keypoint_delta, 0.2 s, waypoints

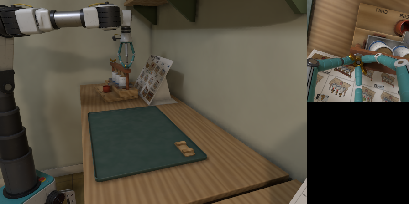R -165 209 1324, 0 100 0, -13 0 99, 13, tips 0 -13 199, 13 7 199, -9 7 199. Base. Camera 426, 0 32 95, 100 -1 0

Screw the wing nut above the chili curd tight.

R499499500473499491525499511t500527489i467481484m529478483 B500500500
